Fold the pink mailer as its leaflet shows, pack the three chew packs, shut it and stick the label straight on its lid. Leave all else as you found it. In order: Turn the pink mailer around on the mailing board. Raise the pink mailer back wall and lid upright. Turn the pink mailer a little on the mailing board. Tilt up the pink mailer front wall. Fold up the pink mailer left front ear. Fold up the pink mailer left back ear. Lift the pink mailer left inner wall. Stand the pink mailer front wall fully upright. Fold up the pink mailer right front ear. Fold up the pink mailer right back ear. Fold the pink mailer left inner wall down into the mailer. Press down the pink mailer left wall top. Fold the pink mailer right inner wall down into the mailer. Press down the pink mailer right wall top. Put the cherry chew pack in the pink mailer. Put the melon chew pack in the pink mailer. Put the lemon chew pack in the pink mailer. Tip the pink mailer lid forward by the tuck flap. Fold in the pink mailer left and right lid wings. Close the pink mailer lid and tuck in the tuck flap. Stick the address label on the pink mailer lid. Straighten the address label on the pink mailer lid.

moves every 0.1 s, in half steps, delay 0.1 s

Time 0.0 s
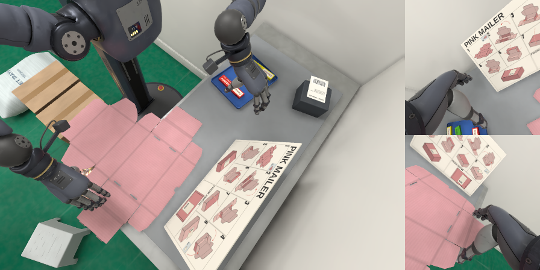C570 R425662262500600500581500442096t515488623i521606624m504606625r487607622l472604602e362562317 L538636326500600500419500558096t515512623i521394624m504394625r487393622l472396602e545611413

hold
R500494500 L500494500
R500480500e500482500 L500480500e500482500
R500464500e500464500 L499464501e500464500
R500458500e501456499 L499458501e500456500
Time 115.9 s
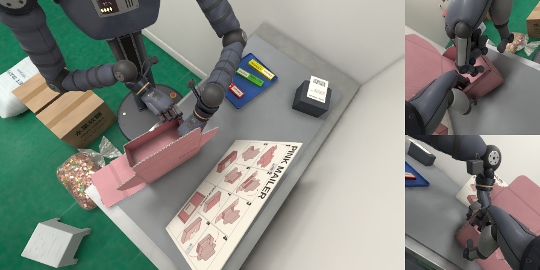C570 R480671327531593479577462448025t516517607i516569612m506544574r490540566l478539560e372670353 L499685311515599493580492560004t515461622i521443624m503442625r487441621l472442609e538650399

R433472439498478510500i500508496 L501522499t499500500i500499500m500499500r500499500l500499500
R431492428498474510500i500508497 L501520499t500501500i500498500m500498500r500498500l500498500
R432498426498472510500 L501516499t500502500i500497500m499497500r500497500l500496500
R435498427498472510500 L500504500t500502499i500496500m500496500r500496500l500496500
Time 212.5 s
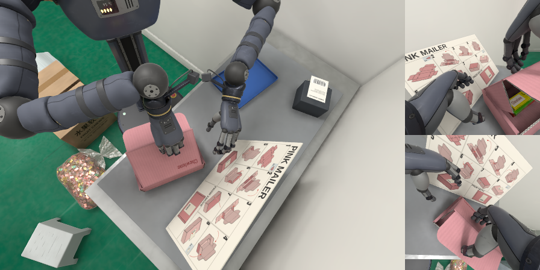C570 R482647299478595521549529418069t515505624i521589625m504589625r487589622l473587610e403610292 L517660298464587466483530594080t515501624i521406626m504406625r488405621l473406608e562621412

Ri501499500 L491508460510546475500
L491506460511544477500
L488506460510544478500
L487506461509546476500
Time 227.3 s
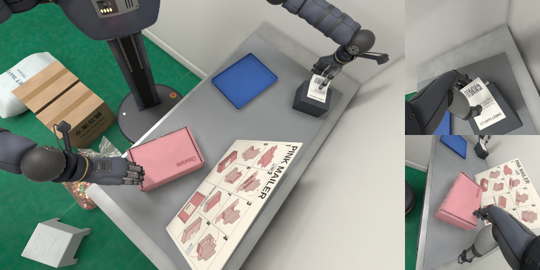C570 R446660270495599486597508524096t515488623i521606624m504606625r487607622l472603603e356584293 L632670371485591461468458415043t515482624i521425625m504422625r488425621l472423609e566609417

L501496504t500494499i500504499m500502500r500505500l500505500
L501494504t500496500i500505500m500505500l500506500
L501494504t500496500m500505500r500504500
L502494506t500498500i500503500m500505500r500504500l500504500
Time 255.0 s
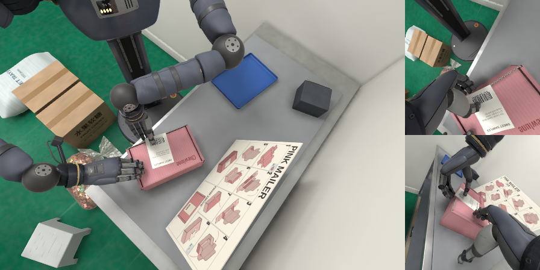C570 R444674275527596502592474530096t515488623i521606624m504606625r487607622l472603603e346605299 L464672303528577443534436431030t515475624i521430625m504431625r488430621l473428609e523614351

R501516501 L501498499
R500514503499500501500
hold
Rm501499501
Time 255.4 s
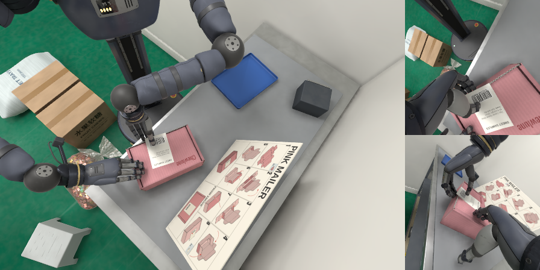C570 R444675275528596501591473530096t515488623i521607624m503608624r487607622l472603603e346606299 L464672303528577442534436431030t515475624i521430625m504431625r488430621l473428609e523614351

hold
R501510501i500499500
Ri500499501m501498502
L503500500
Ri500498501 L503500503
Ri500499500
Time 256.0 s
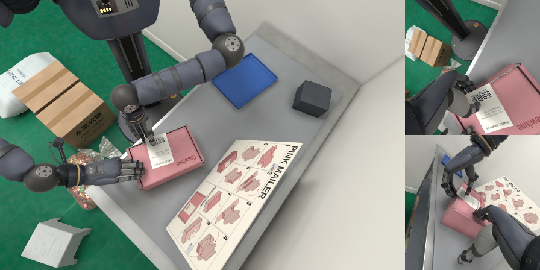C570 R444675275529596501591472530096t515488623i521606624m504608625r487607622l472603603e346606299 L464672303528577442534436431030t515475624i521430625m504431625r488430621l473428609e523614352

Rm500497501
hold
hold
hold
hold
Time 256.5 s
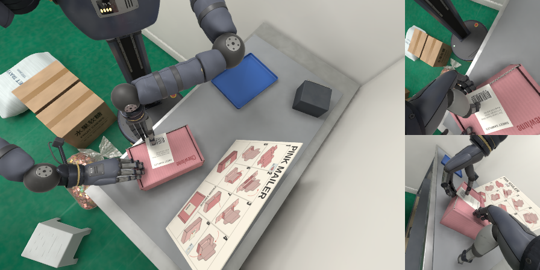C570 R444675275529596501591472530096t515488623i521606624m504607625r487607622l472603603e346606299 L464672304528577442534436431030t515475624i521430625m504431625r488430621l473428609e523614352

Rm501497501
hold
Rm501496501
Rm500496502
hold
hold
hold
hold
hold
Rm500496501
hold
hold
Rm501495501
hold
hold
hold
hold
hold
hold
hold
hold
hold
hold
hold
hold
Rm500495502
hold
hold
hold
hold
hold
hold
Rm501494501
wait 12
L502496496
L503492492i500501500l499501500
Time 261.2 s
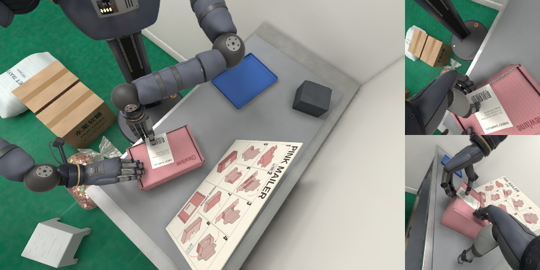C570 R444675275529596501591472530096t515488623i521606624m504606625r487607622l472603603e346606299 L465672304528577442534436431030t515475624i521430625m504431625r488430621l473428609e523614352

L502488493
L503488497t500498500i500503500m500503500r500502500l500503500
Rm500495502 L501488499t501495499i500503499m500502499r500506500l500506500
L501490499t501493499i500504499m500503499
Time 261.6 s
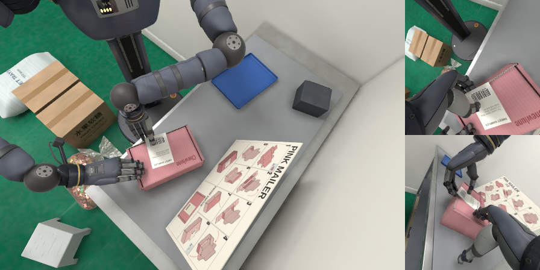C570 R444675275529596501591472530096t515488623i521606624m504607625r487607622l472603603e346606299 L465669303528577442534436431027t515474624i521432626m504431626r488433621l473431609e523613351

L501492499t501493499i500504499m500503499r500505500l500504500
L501496499l500502500
Rm500494501
hold
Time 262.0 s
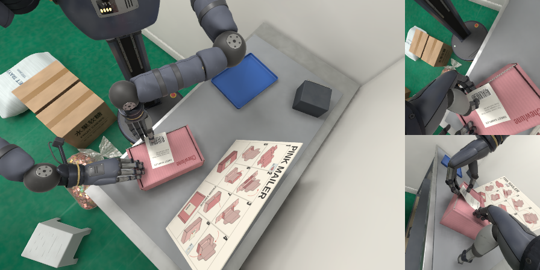C570 R444675275529596501591472530096t515488623i521606624m504607625r487607622l472603603e346606299 L465668303528577442534436431019t516467623i521435625m504432625r488437621l472435609e523612351

hold
hold
hold
hold
Rm501494501
hold
hold
Rm501494502
hold
hold
Rm501494502
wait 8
Rm501494501
hold
hold
hold
hold
hold
hold
L502500496
L503496495
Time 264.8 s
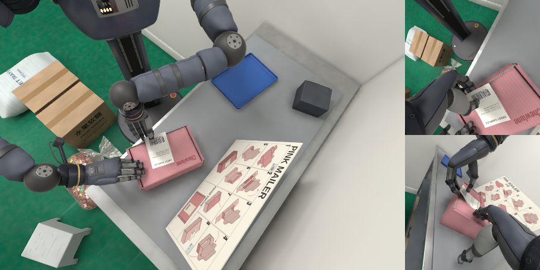C570 R444675275529596501591472530096t515488623i521606624m504606625r487607622l472603603e346606299 L465668303528577442534436431018t516467623i521435625m504432625r488437621l472435609e523612351

L505492493
L503494492
L502500493t500498500i500502500m500503500r500501500l500502500
L502500496t500496499i500503500m500503500r500502500
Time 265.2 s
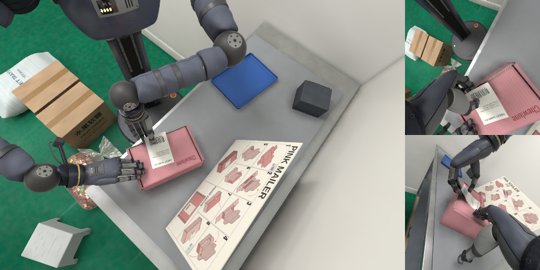C570 R444675275529596501591472530096t515488623i521606624m504606625r487607622l472603603e346606299 L465667302528577442534436431017t516467623i521436625m504434625r488438621l472436609e523612351

L501500499t499500501i500502501m500504500r500503500l500503500
Lt499500501i500502501m500505500r500504500l500504500
Li500503500m500504500
L500502500t500498501i500505500m500504500
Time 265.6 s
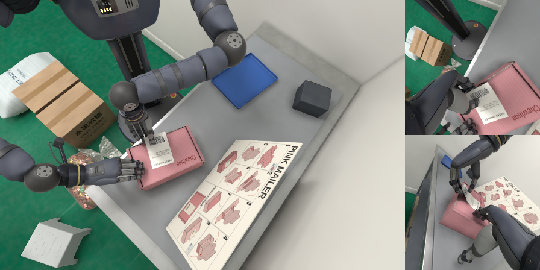C570 R444675275529596501591472530096t515488623i521606624m504606625r487607622l472603603e346606299 L465667302528577442534436431012t515466624i521439625m504439625r488442622l472440609e523612351

Lt500499500i500502500m501500500
Lt500493498i500504499m500501499
Lt500498499i500501499m500501500
Lt500493498i500504499m500503500
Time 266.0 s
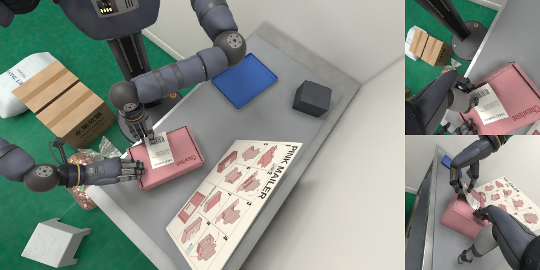C570 R444675275529596501591472530096t515488623i521606624m504606625r487607622l472603603e346606299 L465667302528577442534436431004t515461623i521443625m504441625r488442621l473441609e523612351

Lt501489496i499506498m500504499
Lt501487496i499507498
Lt500504501i500498500m500499500r500505500l500504500
Rm500494502 Lt500499500i500502500m500500501
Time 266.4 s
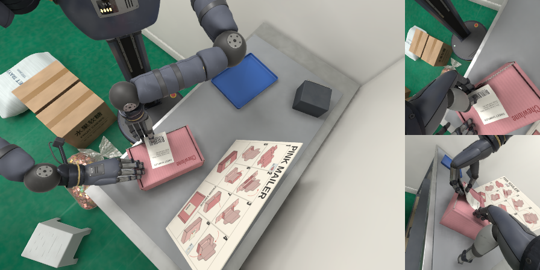C570 R445675275529596501591472530096t515488623i521606624m504606625r487607622l472603603e346606299 L465667302528577442534436431000t515457622i520444624m504444624r488443622l472441609e523612351

Lt501493497i500505498m500501500
Lt501490496i500506498m500503499
Lt501490496i500506498m500503499r500501500l500502500
L500502500
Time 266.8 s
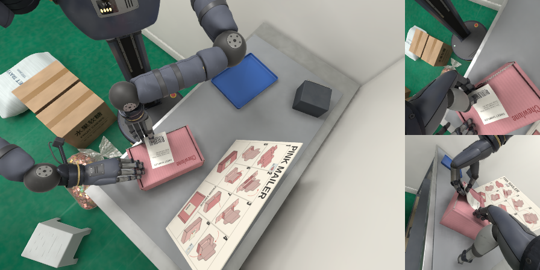C570 R444675275529596501591472531096t515488623i521606624m504606625r487607622l472603603e346606299 L465667302528577442534436431000t516456622i521445624m504446624r488447621l473445609e523612351

Li499507498
hold
Lt501491497m500501499r500501500
Li500507497
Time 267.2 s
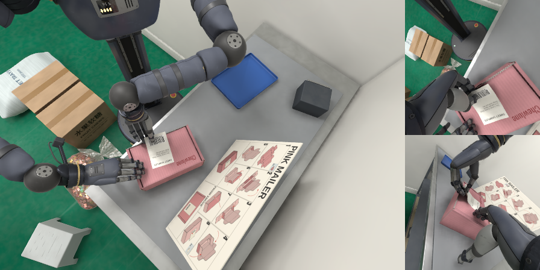C570 R444675275529596501591472531096t515488623i521606624m504606625r487607622l472603603e346606299 L465667302528577442534436431000t516456622i520445625m504447624r488448622l473446609e523612351

Lm500502500l500501500
Lt501490496i500508497
hold
Lr500501500
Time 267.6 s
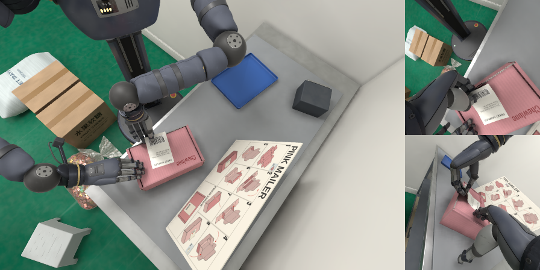C570 R444675275529596501591472531096t515488623i521606624m504606625r487607622l472603603e346606299 L465667302528577442534436431000t516456622i521445625m504447624r488449622l473447609e523612351

Li499509497
Rm501494501
Ll500501500
hold
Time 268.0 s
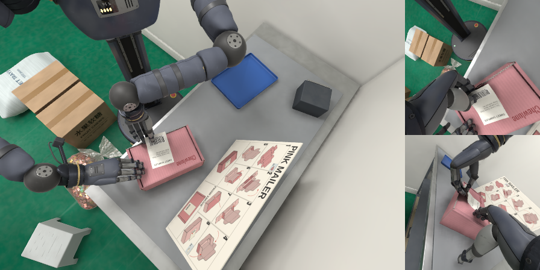C570 R444675275529596501591472530096t515488623i521606624m504606625r487607622l472603603e346606299 L465667302528577442534436431000t516456622i520446625m504448624r488449622l473447609e523612351

hold
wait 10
Rm500494502
hold
hold
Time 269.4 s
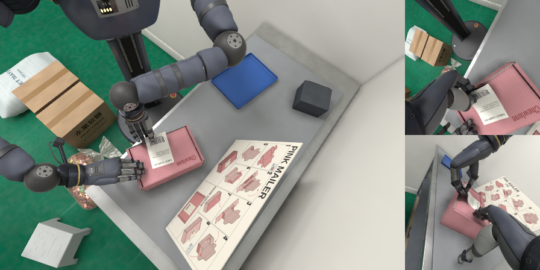C570 R444675275529596501591472530096t515488623i521606624m504606625r487607622l472603603e346606299 L465667302528577442534436431000t516456622i520446625m504448624r488449621l473448609e523612351

hold
hold
Lt500491497i500509496m500502499
hold
hold
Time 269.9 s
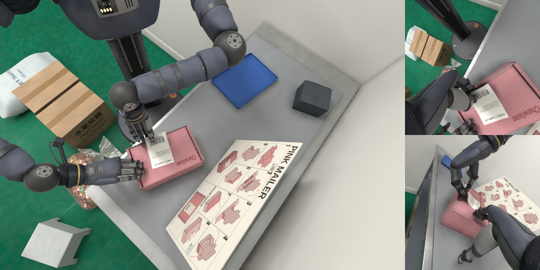C570 R444675275529596501591472531096t515488623i521606624m504606625r487607622l472603603e346606299 L465667302528577442534436431000t516456622i520446625m504448624r488449621l473448609e523612351

hold
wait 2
Rm501494501
hold
L503490495
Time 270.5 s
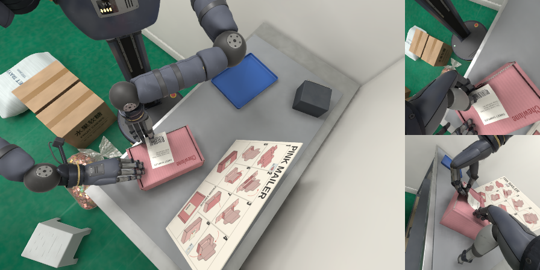C570 R444675275529596501591472531096t515488623i521606624m504606625r487607622l472603603e346606299 L465667302528577442534436431000t516456623i521446625m504448624r488449621l473448609e523612351

L507476486
L508468479
L509466476
L509468476
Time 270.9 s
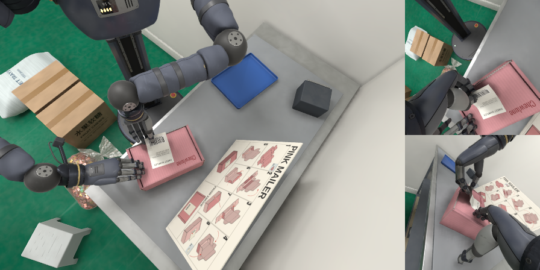C570 R444675275529596501591472530096t515488623i521606624m504606625r487607622l472603603e346606299 L466662299528577442534436431000t516456623i521446625m504448624r488449622l473448609e523608350

Rm501494502 L509468476
L509468476t500494498i500507498m500501500r500501500
L507468478t500495498i500506498
L507466478
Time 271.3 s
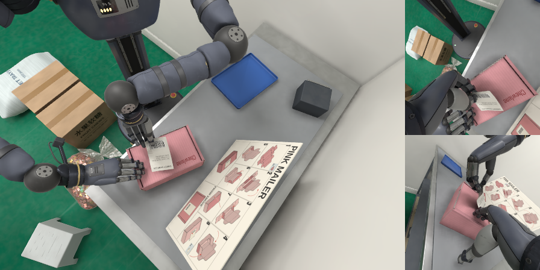C570 R444675275529596501591472530096t515488623i521606624m504607625r487607622l472603603e346606299 L468655294528577442534436431000t515456623i521447625m504448624r488450622l473448609e522604348

L507468478m500501499
L507468478l500501500
L506466479
L504474486
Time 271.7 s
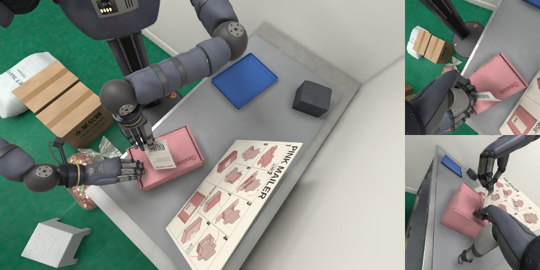C570 R444675275529596501591472530096t515488623i521606624m504607625r487607622l472603603e346606299 L469648290528577442534436431000t515456623i521447625m504448624r488450621l473448609e521600347

Lt501493498i499506498
hold
Rm500493501 Lt501492497
Li499507497m501502499
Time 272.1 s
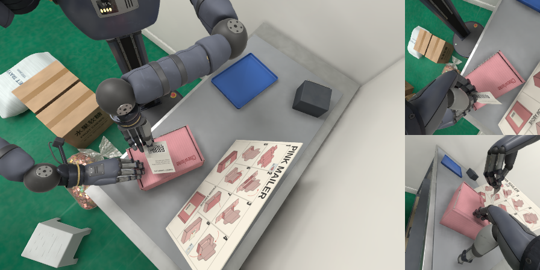C570 R444675275529596501591472530096t515488623i521606624m504607625r487607622l472603603e346606299 L469645289528577442534436431000t515456623i521447625m504448624r488450621l473449609e520599347

Lt501492497i499508497
Lt501491497
Li500508497
hold
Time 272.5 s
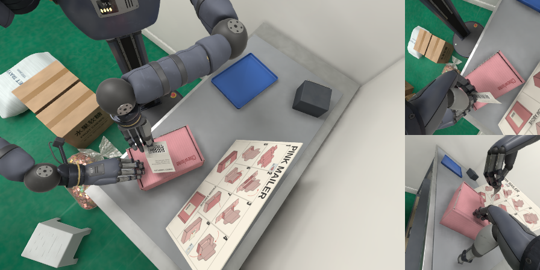C570 R444675275529596501591472531096t515488623i521606624m504606625r487607622l472603603e346606299 L470645289528577442534436431000t515456623i520447625m505448624r488450621l473449609e521599347

Lt502490496
Rm501494502
Li499509497
Li499509496
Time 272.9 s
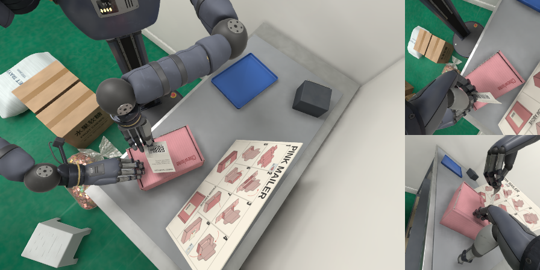C570 R444675275529596501591472531096t515488623i521606624m504606625r487607622l472603603e346606299 L470645289528577442534436431000t515455623i521447625m505448624r488450621l473449609e521599347

Lt502490496
Lt502489495
hold
hold
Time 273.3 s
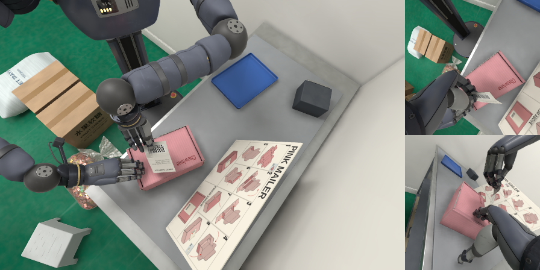C570 R444675275529596501591472530096t515488623i521606624m504607625r487607622l472603603e346606299 L469645289528577442534436431000t515455623i521446625m505448624r488450621l473449609e521599347

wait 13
Rm500493501 Lt503489496i499510496
hold
hold
L500506500495488510500e514502507
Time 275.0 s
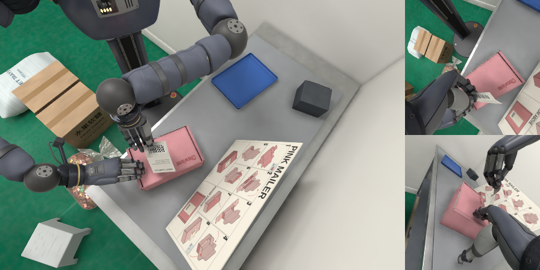C570 R445675275529596501591472531096t515488623i521606624m504606625r487607622l472603603e346606299 L470645289528577442534436431000t515455623i521446625m505448624r488450621l473449609e521599347

L500512500489476518500
Rm501493502 L504514502487470522500
L504512502487470522500
L504512502487472522500
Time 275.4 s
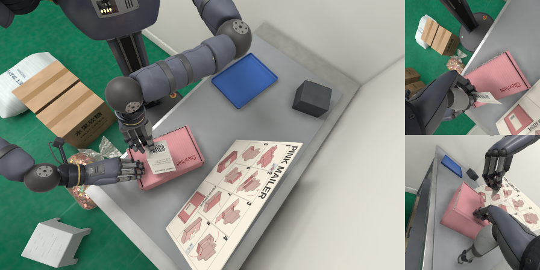C570 R445675275529596501591472531096t515488623i521606624m504606625r487607622l472603603e346606299 L470647289529576441553437444000t515455623i521446625m505448624r488450621l473449609e526603350

L501514501487472522500
L501518501490474519500
L503518503492480515500
L501512501495488510500
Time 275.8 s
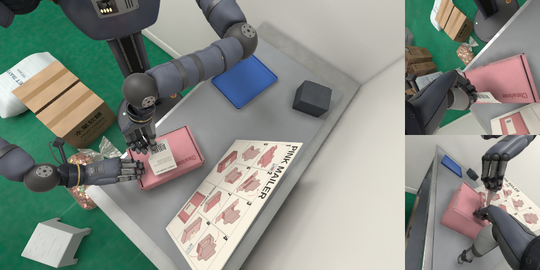C570 R444675275529596501591472530096t515488623i521606624m504606625r487607622l472603603e346606299 L470651290529575441571442461000t515455623i521446625m505448624r488450621l473449609e531609355

hold
hold
L501500499
hold
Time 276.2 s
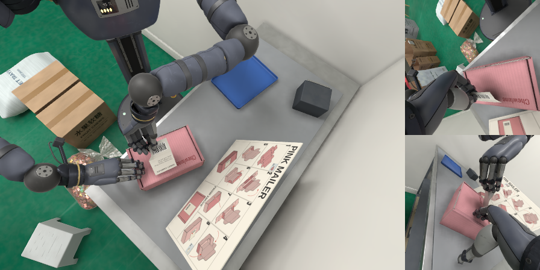C570 R444675275529596501591472530096t515488623i521606624m504606625r487607622l472603603e346606299 L470651290529575441574443464000t515455623i521446625m505448624r488450621l473449609e532610356

hold
hold
Lt504489496
Rm501494502
hold
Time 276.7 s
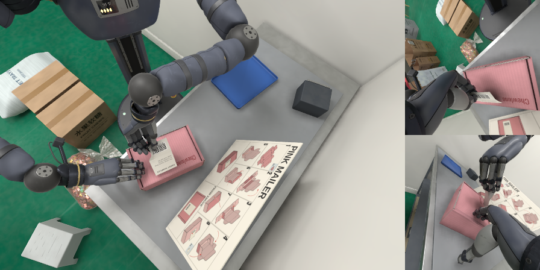C570 R444675275529596501591472530096t515488623i521606624m504606625r487607622l472603603e346606299 L470651290529575441574443464000t515455623i521446625m505448624r488450621l473449609e532610356

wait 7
Rm500493501
hold
hold
hold
hold
hold
Rm501494501
hold
hold
hold
hold
hold
Rm501494502 Lt505489495m499501500
hold
